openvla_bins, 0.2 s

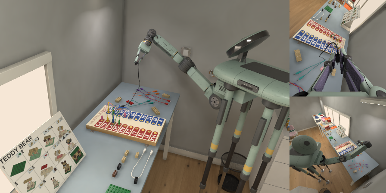R -52 -262 1752, -42 87 -27, -86 -47 -21, 11. Base. Camera 1749, 7 -88 -47

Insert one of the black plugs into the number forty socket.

133 118 123 104 146 133 1 128 128 128
